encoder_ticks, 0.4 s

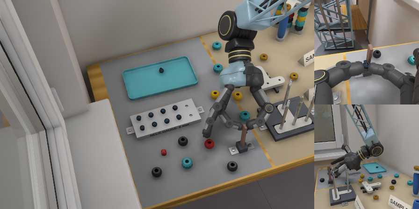R joints 8 56 27 97 6 86 -64, 503 188 848, -86 18 -48, 19 98 3, 7, tips 0 -17 159, 30 101 174, 0 13 161, -30 95 177. Torso joints 448. Base. Camera -47 462 1715, 62 -6 -78, -19 -98 -8
2134,2689,2350,3150,2111,3025,1320,7,0,-17,159,30,101,174,0,13,161,-30,95,177,448,0,0,2048

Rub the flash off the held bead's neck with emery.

2139,2662,2358,3155,2119,3044,1325,0,0,-7,152,30,100,174,0,-2,151,-30,95,176,448,0,0,2048
